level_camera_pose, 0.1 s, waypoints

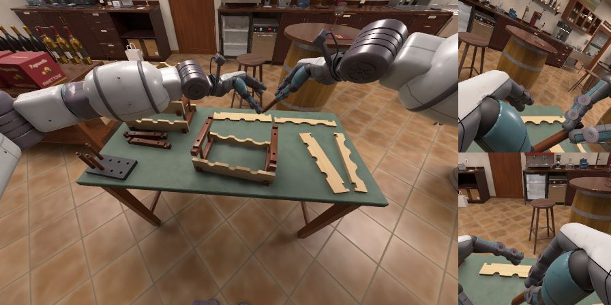R 180 282 502, -51 85 16, 24 -4 97, 1, tips 22 45 153, 30 62 154, 5 71 155. L 114 310 523, 83 53 -18, -22 2 -98, 119, tips 21 14 152, 30 -130 154, 6 -130 155. Base. Head 5 50. Camera 593, 0 77 64, 100 0 0
R545571375449585516524496597001t500500500i500500500m500500500 L529577381583553482478502402119t500500500i500500500m500500500 B500500500 E500500

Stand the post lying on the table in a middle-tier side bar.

R545574374461591513522496597000t501511497i500496499m501492496 L519572381578560481474504404118t500499501 E496497
